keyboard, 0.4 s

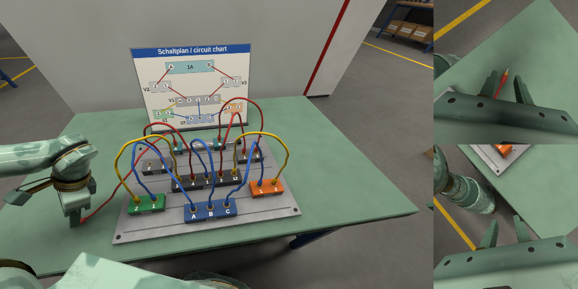R 438 315 100, -40 90 16, 36 -1 93, 34. L -391 442 144, -36 86 -35, -70 0 72, 37. Base. Head 12 47. Camera 496, 0 74 68, 100 0 0

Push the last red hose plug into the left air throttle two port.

L> d1 f9
